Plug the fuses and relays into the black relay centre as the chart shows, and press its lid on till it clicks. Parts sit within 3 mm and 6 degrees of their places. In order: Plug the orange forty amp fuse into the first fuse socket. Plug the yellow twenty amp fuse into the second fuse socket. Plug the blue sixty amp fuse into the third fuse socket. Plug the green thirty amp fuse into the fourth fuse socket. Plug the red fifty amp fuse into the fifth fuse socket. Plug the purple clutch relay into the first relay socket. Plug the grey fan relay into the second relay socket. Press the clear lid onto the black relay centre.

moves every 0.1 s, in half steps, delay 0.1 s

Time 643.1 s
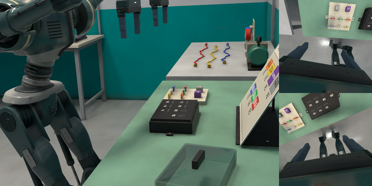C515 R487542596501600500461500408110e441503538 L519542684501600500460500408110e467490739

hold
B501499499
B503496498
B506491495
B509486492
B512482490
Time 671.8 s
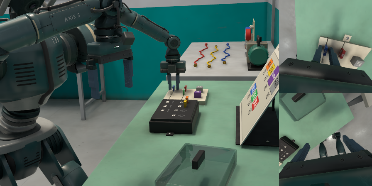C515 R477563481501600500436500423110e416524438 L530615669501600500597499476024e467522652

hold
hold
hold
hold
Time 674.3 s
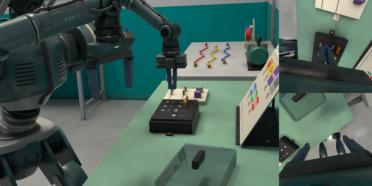C515 R477563481501600500436500423110e416524438 L523598599501600501597499475008e474504639

L499526491
L499512498
hold
L501500502
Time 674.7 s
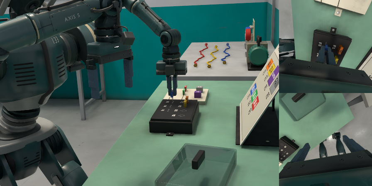C515 R477563481501600500436500423110e416524438 L523601597501600500597499475008e476505639

hold
hold
L500500500
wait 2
L500502500
L497508499500498500500
L496510501
L497512499
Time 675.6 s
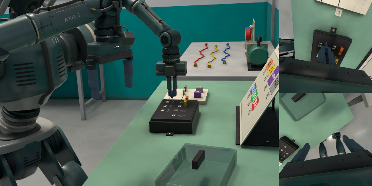C515 R477563481501600500436500423110e416524438 L523602597501600500597499476008e476506639

L500510500
L504510499
L509508499
L506510498
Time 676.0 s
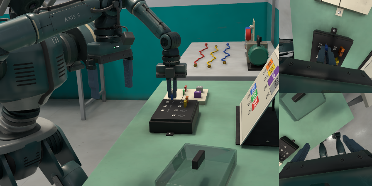C515 R477563481501600500436501423110e416524438 L523604597501600500597499476008e477506639

L500508500
L500512500
L500514500
L500518500
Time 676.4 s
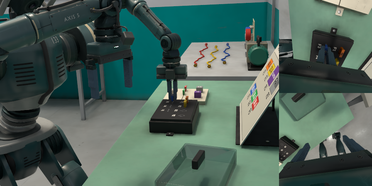C515 R477563481501600500436501423110e416524438 L523605597501600500597499476008e478507639

L500518500
L500522500
L500526500
L500526500
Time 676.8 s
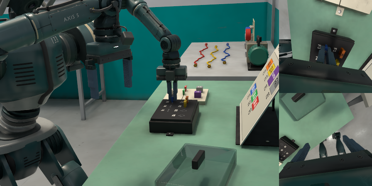C515 R477563481501600500436501423110e416524438 L523607597501600500597499476008e479507639

L500526500
L500532500
L500536500
L503504501
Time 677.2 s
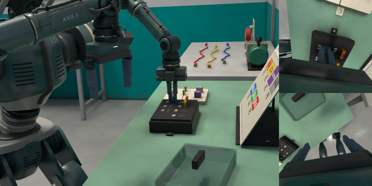C515 R476563481501600500436501423110e416524438 L523607597502600500597498476008e480508639

hold
hold
hold
hold
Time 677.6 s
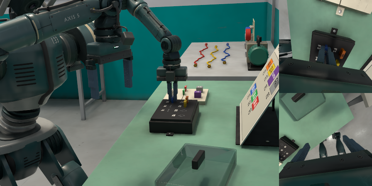C515 R477563481501600500436501423110e416524438 L523607597501600500597499476008e479508639

hold
L500502500500500500500
hold
hold
hold
L500500500
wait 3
L500500500500500500510
hold
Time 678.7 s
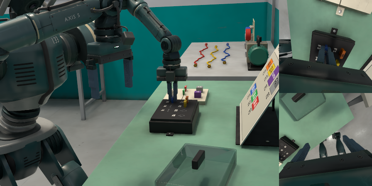C515 R477563481501600500436500423110e416524438 L523607597501600500597499476008e479508639

hold
hold
L501496502500500500506
L502476506
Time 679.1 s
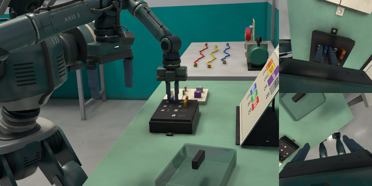C515 R477563481501600500436500423110e416524438 L523607597501600500597499476024e479508639

L506456516
L514458546
L523474578
L530490595
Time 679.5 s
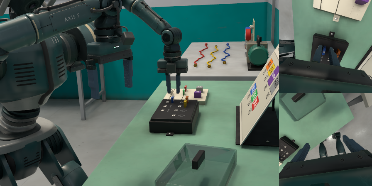C515 R477563481501600500436501423110e416524438 L526599606501600500597499476024e472505641

L531496600
L529500598
L531500600
L531502600
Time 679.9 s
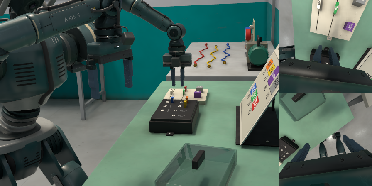C515 R477563481501600500436501423110e416524438 L532599624501600500597499476024e469506643

L529502598
L528510592
L524518583
L517532558
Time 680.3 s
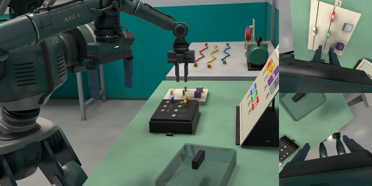C515 R477563481501600500436501423110e416524438 L538600644501600500597499476024e470511646

L511538538
L507536517
L504526507
hold
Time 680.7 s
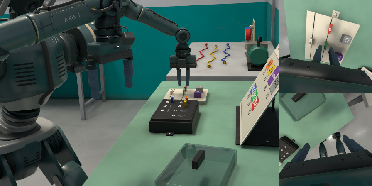C515 R477563481501600500436501423110e416524438 L540607651501600500597499476024e473517648

L500504500
hold
hold
hold
L500518500
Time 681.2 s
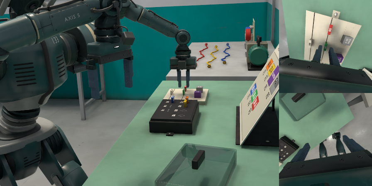C515 R477563481501600500436500423110e416524438 L540608652501600501597499476024e474518648

L500534500
L500538500
L500526500
L499514498
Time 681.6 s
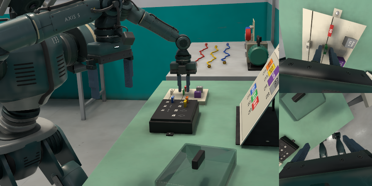C515 R477563481501600500436500423110e416524438 L540614652501600501597499476024e476520648

L500506500
L500502500500502500500
L500500500500502500476
hold
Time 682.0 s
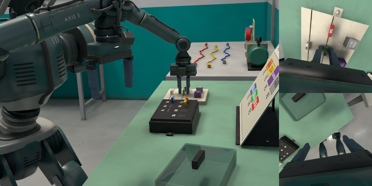C515 R477563481501600500436500423110e416524438 L540615651501600501597499475021e476521648

hold
hold
hold
hold
L500494500
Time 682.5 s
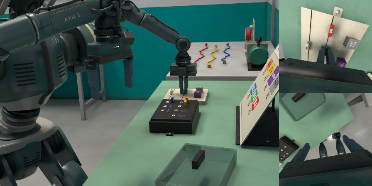C515 R477563481501600500436500423110e416524438 L540615651501600501597499475008e476521648

L501470502
L499442498
L494416484
L489408466
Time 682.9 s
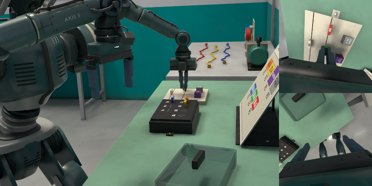C515 R477563481501600500436500423110e416524438 L539605650501600501597499475008e472516648

L481426436
L472456408
L468482391
L467494390
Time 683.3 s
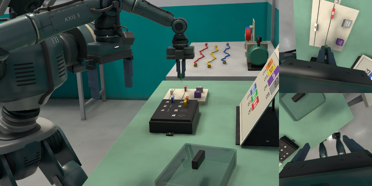C515 R477563481501600500436500423110e416524438 L535594636501600501597499475008e468509646

L467500385e506474479
L466500388
L468500387
L468500387
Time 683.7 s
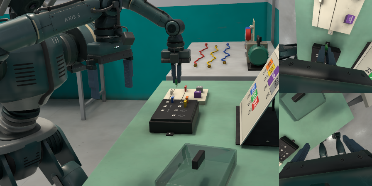C515 R477564481501600500436500423110e416524438 L528593613501600501597499475008e468504642

L467502390
L470504397
L477520419
L484534443
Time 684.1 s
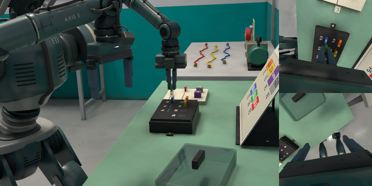C515 R477563481501600500436500423110e416524438 L521595589501600501597499475008e477503636

L491538472
L496530491
L499516498
hold
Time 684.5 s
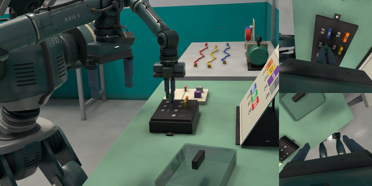C515 R477563481501600500436500423110e416524438 L520601585501600500597500475008e482505635

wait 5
L500504500
L498510501
L498512501e506498494
L498512501
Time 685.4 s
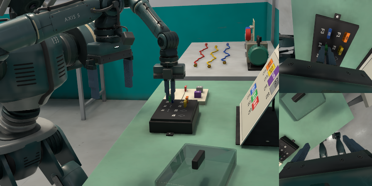C515 R477563481501600500436500423110e416524438 L520602585501600500597499475008e483505635

L503508498
L508508497
L506508498500498500500
L501510502
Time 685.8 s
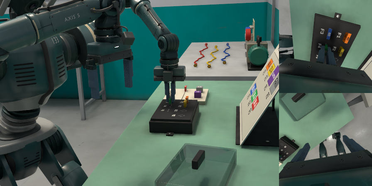C515 R477563481501600500436501423110e416524438 L521604585500600501597500475008e484506634

L498514501
L500516500
L501518502
L501518502
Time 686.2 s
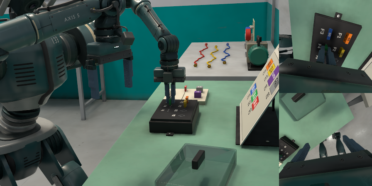C515 R477563481501600500436501423110e416524438 L520605585501600500597499476008e485506634

L501520502
L501524502
L501528502
L501530502
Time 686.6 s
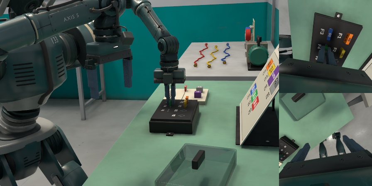C515 R476563481501600500436501423110e416524438 L520607585501600500597499476008e486507634

L501528502
L501534502
L503504501
hold
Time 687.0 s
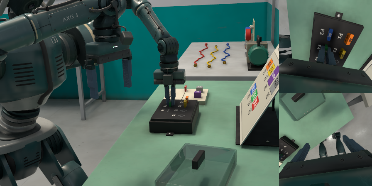C515 R476563481501600500436501423110e416524438 L520607585501600500597499476008e486508634

hold
hold
hold
hold
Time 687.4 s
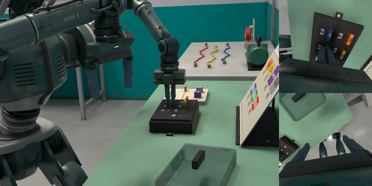C515 R477563481501600500436501423110e416524438 L520607585500600501597500476008e486508634

L500500500500500500500
hold
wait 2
L500500500500500500510
hold
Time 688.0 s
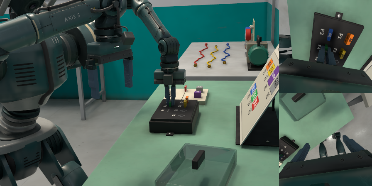C515 R477563481501600500436500423110e416524438 L520607585500600501597500476008e486507634

hold
hold
L501500502500500500506
L502480506
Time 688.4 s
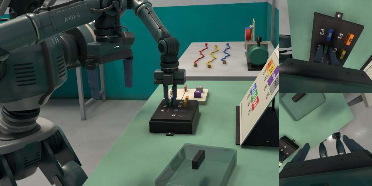C515 R477563481501600500436500423110e416524438 L520607585500600501597500476022e486507634

L506456516
L513454544
L522470579
L528488599
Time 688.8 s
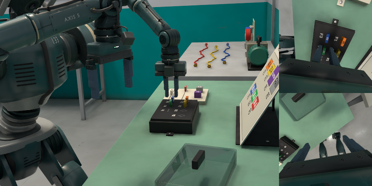C515 R477563481501600500436501423110e416524438 L522599591501600501597500476024e480504636

L530496605
L531500607500502500500
L531502604
L530502605
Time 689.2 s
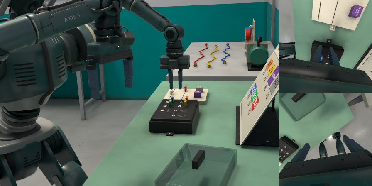C515 R477563481501600500436501423110e416524438 L529598616501600500597499475024e470505642

L528502604
L532500606
L532500606
L531502607
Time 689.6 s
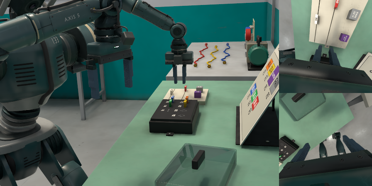C515 R477563481501600500436501423110e416524438 L536598638501600500597499475024e469510645

L530502605
L529506598
L528512592
L522526572
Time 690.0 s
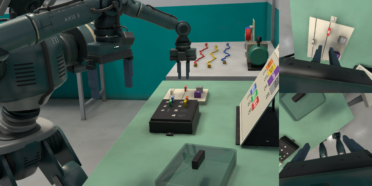C515 R477563481501600500436501423110e416524438 L541599657501600500597499475024e471515647

L514538550
L508538526
L502528511
L501516502
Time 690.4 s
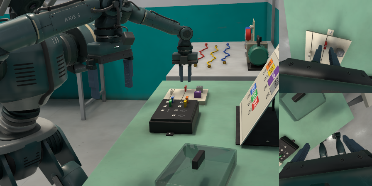C515 R477563481501600500436501423110e416524438 L543606666500600500597500475024e476522649

hold
hold
L500500500
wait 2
L500518500
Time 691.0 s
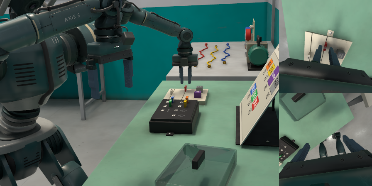C515 R477563481501600500436500423110e416524438 L544608666501600501597499475024e477523649

L497534499
L499538498
L500528500
L500516500
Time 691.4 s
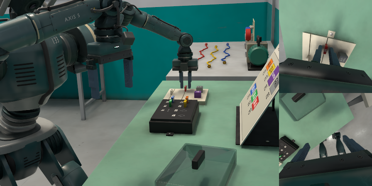C515 R477563481501600500436500423110e416524438 L543614666501600500597500475024e478525649

hold
hold
L500500500500498500476
hold
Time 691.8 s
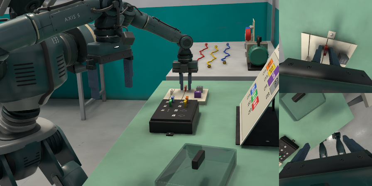C515 R477563481501600500436500423110e416524438 L543615666501600500597499476020e479526649

hold
hold
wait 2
L500496500
L500474500
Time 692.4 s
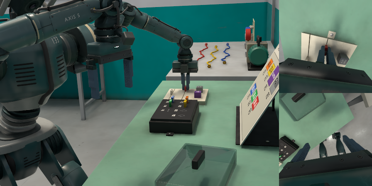C515 R477563481501600500436500423110e416524438 L543615666501600500597499476008e479526649

L499446498
L497420488
L492410474
L485424445
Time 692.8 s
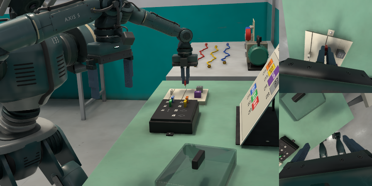C515 R477563481501600500436500423110e416524438 L543605665501600501597499476008e476522649

L476450417e469446487
L472476401
L470492395
L470500395
